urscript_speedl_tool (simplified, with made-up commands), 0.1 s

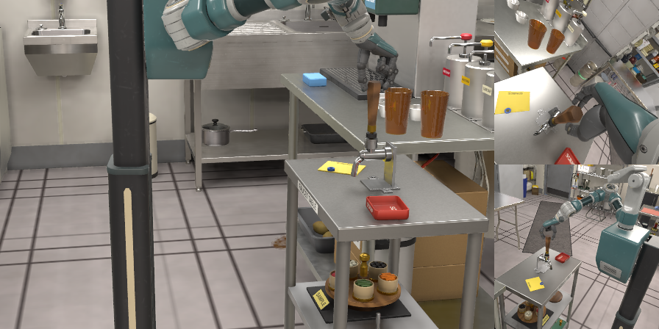R 314 389 1922, 0 100 -1, 87 0 50, 40, tips 16 20 124, 24 75 125, 6 74 125, -10 43 57, -22 41 51. Base. Camera 652, 0 30 96, 100 -1 0

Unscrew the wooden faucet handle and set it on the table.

speedl(in_tool([-0.004, 0.000, 0.003, 0.03, -0.02, 1.60]), a=5)
rq_move(129)
set_thumb([0.000, 0.000, 0.000])
set_index([0.000, 0.000, 0.000])
set_middle([0.000, 0.000, 0.000])
set_ring([0.001, -0.011, 0.001])
set_little([0.000, 0.000, 0.013])
set_base([0.000, 0.000, 0.00])
